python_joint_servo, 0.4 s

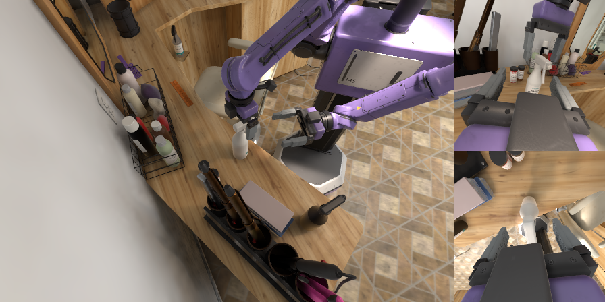R joints 162 -16 -32 108 48 -79 21, 440 -367 204, 0 0 -100, -61 -80 0, 94. L joints 136 -15 51 113 -32 68 -37, 412 -244 187, 50 -87 0, -87 -50 0, 94. Torso joints 741. Camera 833 -239 812, -42 -20 -89, -34 94 -5
right.servo_j([2.821, -0.286, -0.556, 1.879, 0.831, -1.373, 0.373])
right.gripper.move(0.094)
left.servo_j([2.374, -0.262, 0.883, 1.965, -0.560, 1.195, -0.644])
left.gripper.move(0.094)
torso.move(0.741)

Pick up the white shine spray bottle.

right.servo_j([2.811, -0.272, -0.541, 1.897, 0.812, -1.327, 0.367])
left.servo_j([2.373, -0.263, 0.883, 1.964, -0.560, 1.195, -0.644])
